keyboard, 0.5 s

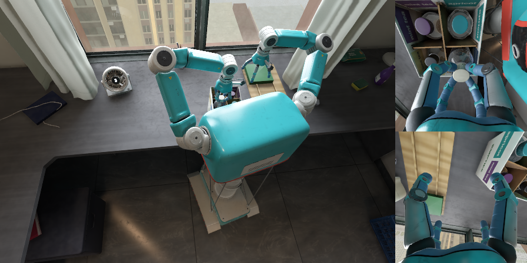R 344 853 866, 1 100 0, -91 1 40, 126, tips 0 -71 123, 71 0 123, 0 71 123, -71 0 123. L 157 889 715, -1 100 -2, 74 -1 -68, 26, tips 0 20 123, 19 0 123, 0 -20 123, -20 0 123. Base. Camera 1930, 3 87 50, 100 -4 0

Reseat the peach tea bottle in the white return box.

L> f7 k1 x15
